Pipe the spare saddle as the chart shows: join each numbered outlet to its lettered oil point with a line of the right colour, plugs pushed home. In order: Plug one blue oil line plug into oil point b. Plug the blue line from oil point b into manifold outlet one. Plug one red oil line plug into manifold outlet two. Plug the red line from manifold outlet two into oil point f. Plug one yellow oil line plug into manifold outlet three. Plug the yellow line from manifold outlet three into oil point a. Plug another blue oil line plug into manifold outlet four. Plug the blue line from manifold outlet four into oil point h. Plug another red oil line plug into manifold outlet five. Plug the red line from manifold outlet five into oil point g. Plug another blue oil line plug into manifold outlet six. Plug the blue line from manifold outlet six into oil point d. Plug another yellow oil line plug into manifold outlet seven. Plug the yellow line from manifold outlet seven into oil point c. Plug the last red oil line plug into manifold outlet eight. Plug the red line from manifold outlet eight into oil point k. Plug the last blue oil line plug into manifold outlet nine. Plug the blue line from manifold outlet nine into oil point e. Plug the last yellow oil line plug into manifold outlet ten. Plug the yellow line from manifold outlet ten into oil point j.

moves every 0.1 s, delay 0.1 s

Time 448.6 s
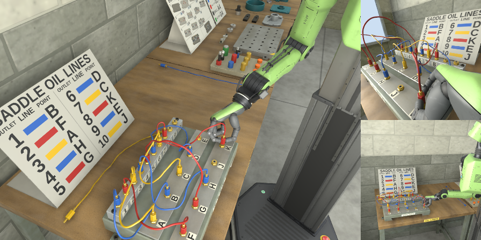C541 R538665407498578438400496498003t520534606i518559607m507545563r490544556e613620492

R502511502
R502508501
R501502500
R500498499
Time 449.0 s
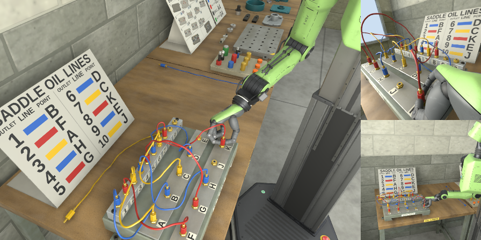C541 R538667407498579438400496498002t521535606i519559607m507545563r490544556e614620492

R500495498
R500494498t499518489i504482487
R500498499t500519488i504481486
R501503501t501520487i504480485
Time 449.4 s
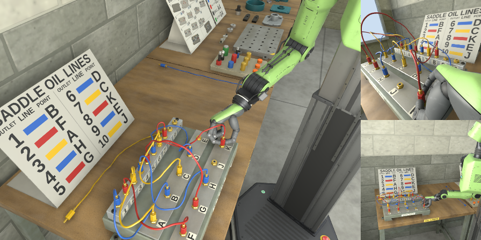C541 R538666407499579439400497498002t519535607i518559608m507545563r490544556e614621491

R501506502
R501507502t501518489i504481487
R500504501t501519488i504481486
R500500500t501520488i504480486
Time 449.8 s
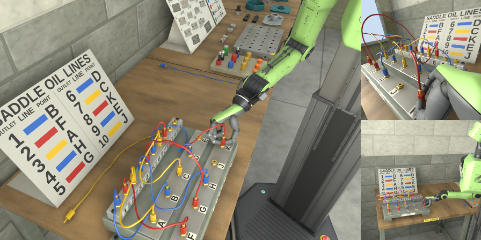C541 R538666407498578438400496498002t519535606i519559608m507545563r490544556e614620491

hold
Rt500518489i504481487
Rt500515491i504484489
Rt499511494i503487492m500500499r500500499
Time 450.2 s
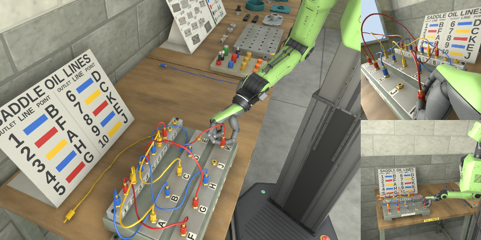C541 R538666407498579438400497498002t519534607i518559608m507545563r490544556e614621491

Rt499506497i502492496
Rt500502499i501497499m500500499r500500499
Rt500499500i499501500m500500501r500500501
Rt500498500i499502500m500500501r500500501
Rt500496501i499504500
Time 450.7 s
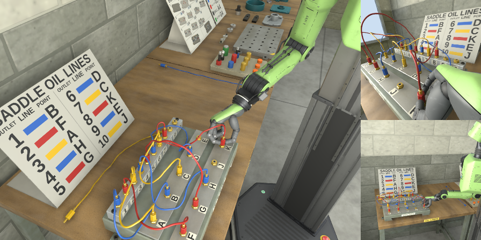C541 R538666407498579439400497498003t519534606i519559608m507545562r490544555e614621491

Rt500495500i499504499
Rt499494500i499507500m500499505r500498504
Ri499505500m500499506r500497506
Rm500500506r500497507
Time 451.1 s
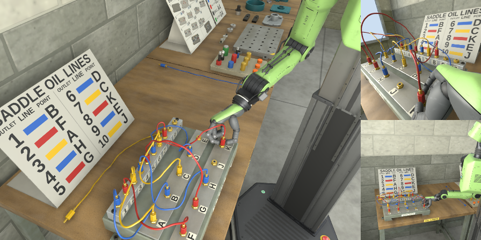C541 R538666407498579439400497498011t519528607i518564608m507545564r490543556e614621491

Rm500500506r500499506
R500498502m500500505
R501492512m499499504r500500503
R504487524500499500500
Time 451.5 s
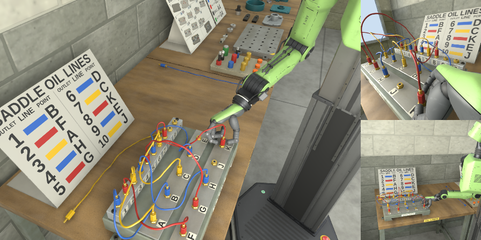C541 R538666407498579438400497498014t518526607i517567608m507544572r490540564e614620492

R515490534501496499500m500500501
R525496539502495496500m500500501
R528503541504500490500
R527508541506507484500
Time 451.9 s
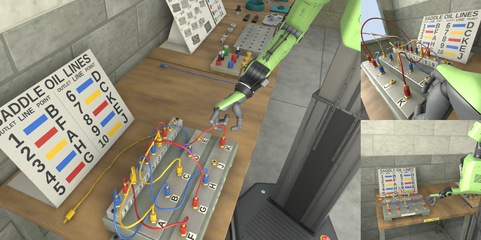C541 R544662421503580440400499494014t518526607i517568608m506544574r490540566e610609510

R524511539508513482500
R521511537509517482500
R519510537509520483500
R520509538510521485500
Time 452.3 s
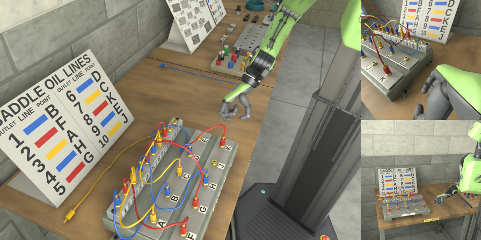C541 R555666438514584447404524512014t518526607i517568608m506543574r490540566e608597521

R520508539511521487500
R520507540511522488500
R519506540511523490500
R519505539512523491500
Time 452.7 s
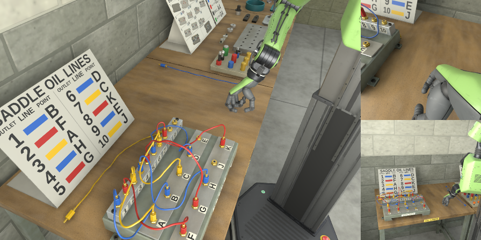C541 R563670455516588455419538545014t518526607i517568608m506543574r490540566e608590526

R519504540512523493500
R519503540512523494500
R519503541513524496500
R519502541514524497500
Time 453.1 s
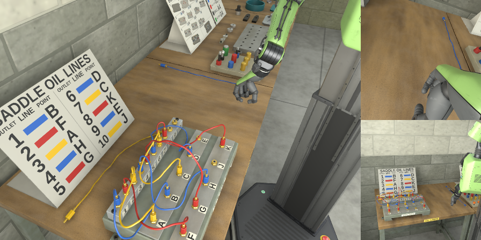C541 R571672473511593466444535576014t518526607i517568608m506543574r490540566e610585529

R519502541514523498500
R519502540514523500500
R520501541515523501500
R519502541515522502500
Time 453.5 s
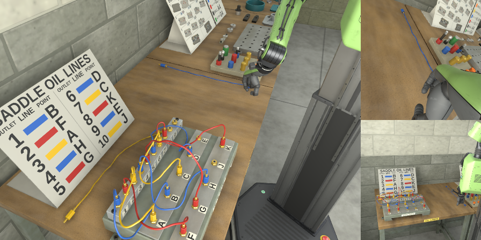C541 R579673491504598482476518595014t518526607i517568608m506543574r490540566e613582530

R518503538514520503500
R517503534513518503500
R514504528510515503500
R511505521508511503500
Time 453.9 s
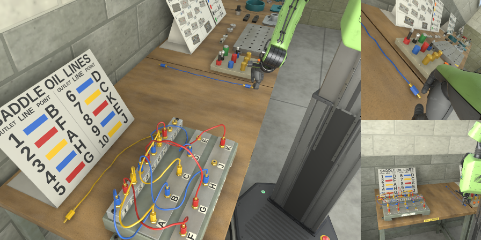C541 R586674508498600502506498600014t518526607i517568608m506543574r490540566e617582530

R506503512505506501500
hold
R500500500500500500500
hold
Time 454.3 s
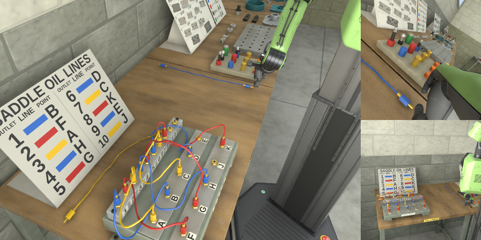C541 R589675515496599510516490598014t518526607i517568608m506543574r490540566e618582529

hold
R492503499497498502500
R484508499495496504500
R483513502495496504500
R486516505495497503500
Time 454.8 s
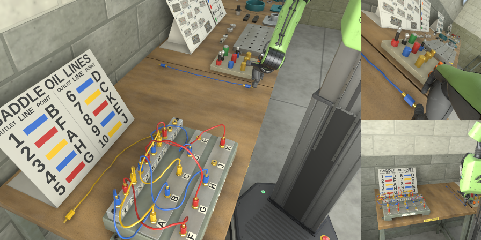C541 R586677514492600506514495599014t518526607i517568608m506543574r490540566e616582530

R493516504497499502500
R498514501498500500500
R500508499
hold
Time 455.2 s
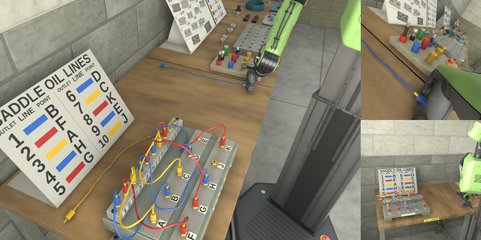C541 R582684515490599501512500599014t518526607i517568608m506543574r490540566e615584529

Rt499500500
hold
R500502500t500504500i501496500
Rt500505500
Ri500495500
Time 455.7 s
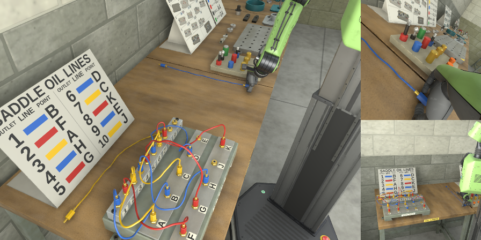C541 R582684515490599501512500599013t517527606i517567607m506543574r490540566e615584529

Ri500496501
Ri500496501
Rt500502501i500496501
R499502500t500502501i500496501
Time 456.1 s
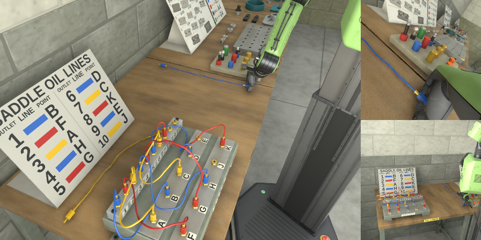C541 R582684515490599501512500599007t518531606i518562607m506543574r490540566e615584529

Rt500499500i500499500
Rt500500499i500499499m500500498r500500498
Rm500500497r500500497
R499502500500494496500t500502500i500498500m500500497
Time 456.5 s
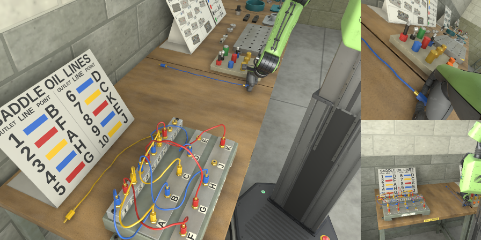C541 R582684515490599501512500599006t518531606i518561607m506543574r490540566e615584529

R499501500500488492500m500500497r500500497
R498501500500482489500
R498501500500479486500
R498501500502477484500m500500498r500501499
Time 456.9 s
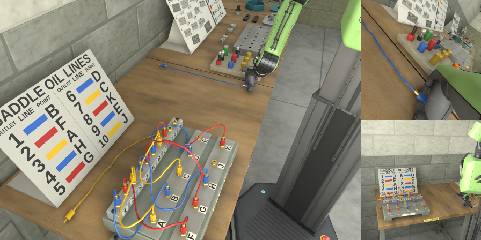C541 R583684515500600501496499600005t518532606i518560607m506543570r490540562e614583529

R498501500504476482500
R498502499506478481500
R498502499508480479500
R498502498510483477500
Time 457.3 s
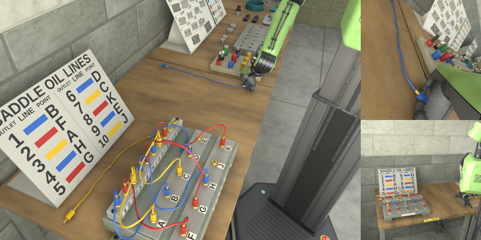C541 R583684516524597510464499593004t518533606i518560607m506543568r490541561e612585529

R498503499512487476500
R498503499513493476500
R498503499513498477500
R498503500511501479500
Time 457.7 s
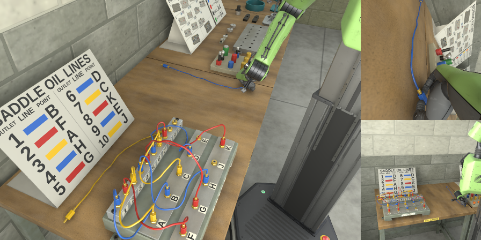C541 R583683516550580532447499585003t517533605i518560606m506543568r490541561e610596522

R499503500508502483500
R500503500504502490500
hold
R501502501500500499500
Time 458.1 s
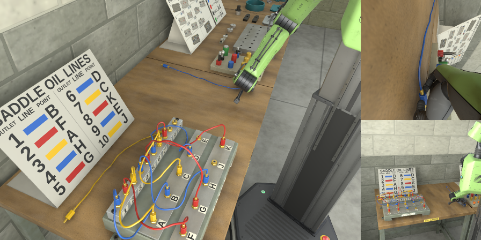C541 R583682516567562540449500586003t517534605i518560606m506543568r490541561e606605514

hold
Rt501502500i500496500
Rt502508497i502491497
R501499501499499500500t503515493i503485493m500501499r500500498
R499488499499497502500t503517491i504483491m500501497r500501497
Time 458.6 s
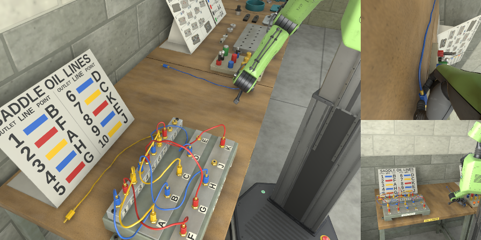C541 R583682516568562540449500586002t517534605i519559606m506543568r490541561e606605514

R496476497498494504500t502518490i503483490m500500497
R487473494494487504500t501514493i503486493m500500497r500501497
R479478490489481503500i503487493m500501497
R474488485485479502500t501515492i503485492r500501498
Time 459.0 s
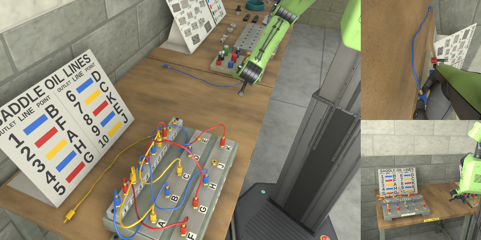C541 R579673515558568544437503578001t518535605i518558607m506544564r490542557e606599520

R473497479483478501500t501517490i503484490
R473501476483477500500t502518489i504483489
R474502476483476500500
R474503479485475500500
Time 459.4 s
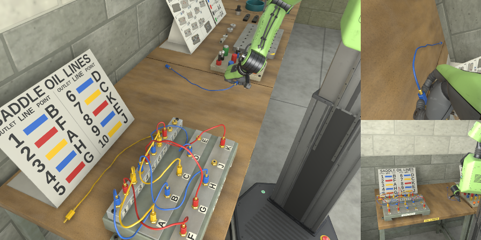C541 R567672506543579543415518550001t518535605i519558607m506545563r490543556e600590527

R474503482487474499500
R473502482488473499500
R475500481489473499500
R477499478489473499500
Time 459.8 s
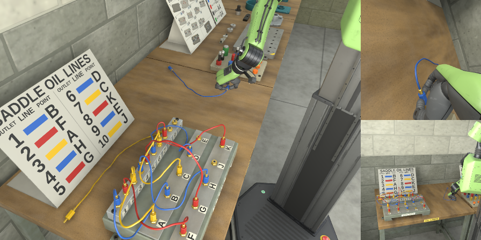C541 R555674498527587541404526510001t518535605i518558607m506545563r490543556e591582531

R479499475489474499500
R481498472488474499500
R483498471487474498500
R483499473488473498500
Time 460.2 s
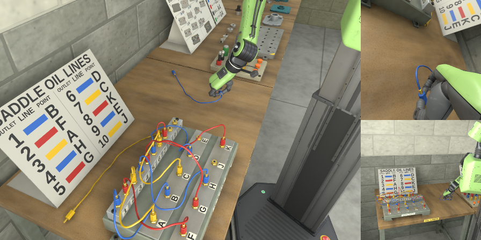C541 R546673486514593535409526468001t518535605i518558607m506545563r490543556e579574532

R482500477489473498500
R481500481489473498500
R481500483488473498500t501517490i504482488
R483497482487474498500
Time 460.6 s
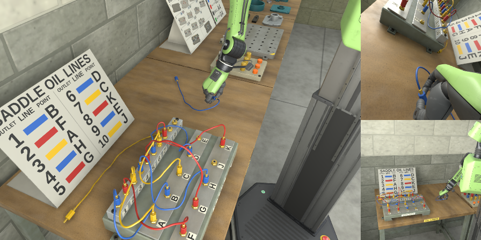C541 R538673477505597523431520431001t518536605i518558607m506545563r490543556e566566529

R485493482487475498500
R486490484486475497500
R488487487486475497500
R490484490486476496500
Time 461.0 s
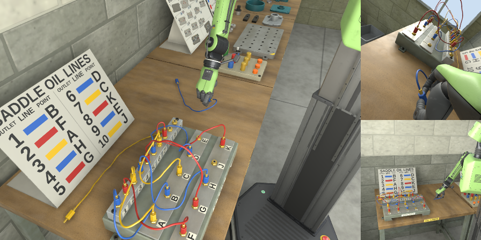C541 R531670469504600505463506407001t518535605i518558607m506545563r490543556e555560525

R491480492486477495500
R492475494486478494500
R492471495486479494500
R492466496485479495500
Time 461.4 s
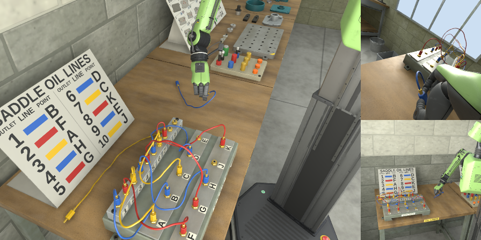C541 R528661465512598488495488401001t518535605i518558607m506545563r490543556e546554519

R492462497484479495500
R492457499485479494500
R493453500485480493500
R492448500484480494500
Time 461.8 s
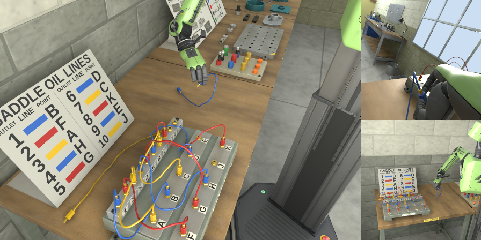C541 R524644464526592472523466409001t518535605i518558607m506545563r490543556e539549513

R491443501483479495500
R490439502484479496500
R488437501484480497500
R486438499483480501500
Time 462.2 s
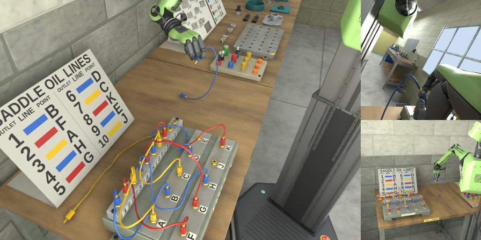C541 R520619464542582462545445430001t518535605i518558607m506545563r490543556e534543507

R484441496482481506500
R483449490481485512500
R483458483480489516500
R487468474480494518500
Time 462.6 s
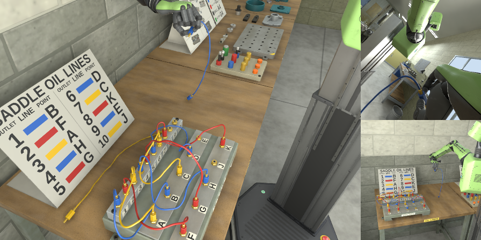C541 R512596461542577451567438460001t518535605i518558607m506545563r490543556e530535502

R494478466482498517500
R510492458487504507500
R524505453494510495500
R528515457500516486500
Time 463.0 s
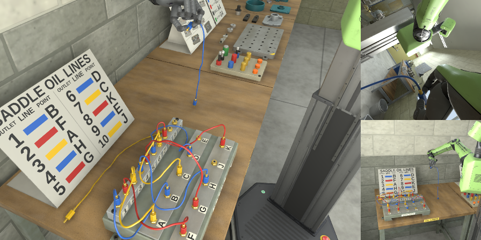C541 R512589445529571436577443473001t518535605i518558607m506545563r490543556e532532504

R523520465504518482500t500517491i504482487
R513515479503512487500
R504506492501505494500
R500502498
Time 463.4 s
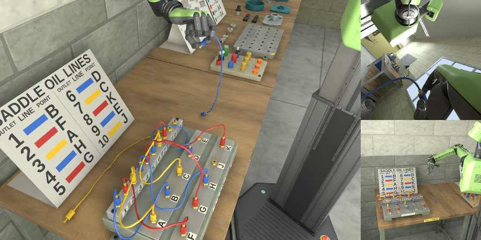C541 R520595433530568433559431457001t517535606i519558607m506545563r490543556e537543511

R500500499500501500500
hold
R501500500
hold
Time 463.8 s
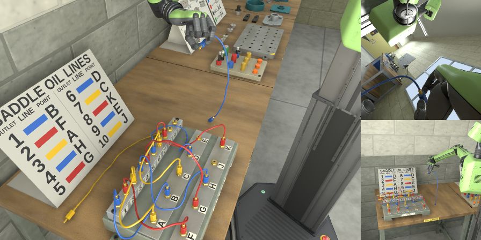C541 R520595432530567432558431457001t517535606i519558607m506545563r490543556e538544512

hold
hold
hold
hold
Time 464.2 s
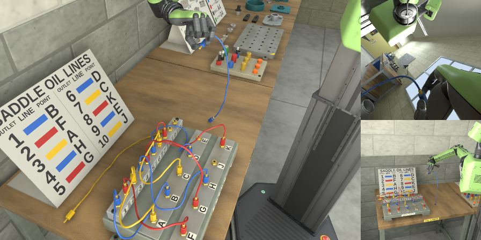C541 R520595432530567432558431457001t517535606i519558607m506545563r490543556e538544512

R501502499501502499500
R502513491503510493500
R502524484505518487500
R499529482506522484500
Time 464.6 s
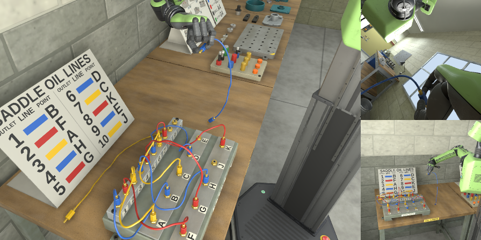C541 R521599430528567432549429450001t517535606i519558607m506545563r490543556e539546513

R494529483506524484500
R491528484506524484500
R489528486505524484500
R487528488505524484500
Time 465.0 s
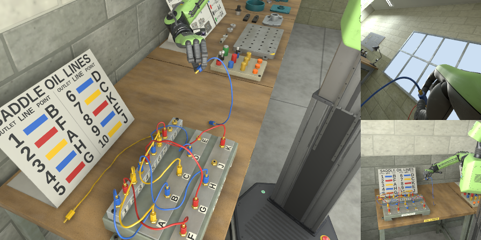C541 R518610423520568429511427433001t517535606i519558607m506545563r490543556e545559517

R487527490504525484500
R487526493503524484500
R487525494503524483500
R487524495502524483500
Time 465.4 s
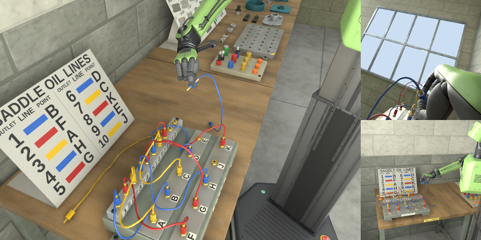C541 R512622420511568428469433432001t517535606i519558607m506545563r490543556e553572519

R487523496501524484500
R488522497501524484500
R488522498500524483500
R489521498499524484500
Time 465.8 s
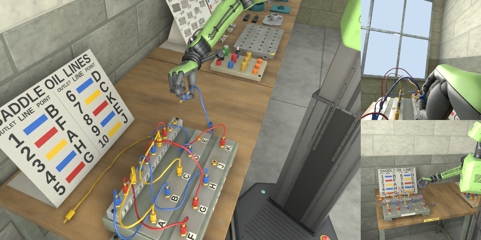C541 R507632418502568426432447449001t517535606i519558607m506545563r490543556e561584519

R489520498499524484500
R488520499499524483500
R488520501498524484500
R489521502498523484500
